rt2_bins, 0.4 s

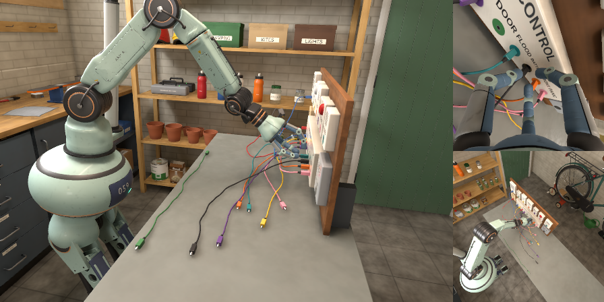R 657 101 125, 81 -2 -58, 27 -87 41, 26, tips 0 -20 147, 19 11 147, -18 11 147. Base. Camera 621 -855 477, -19 91 -36, 98 22 3

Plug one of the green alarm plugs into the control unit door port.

0 84 137 154 127 129 162 210 128 128 128 128 128 128 128 128 128 128 128 128
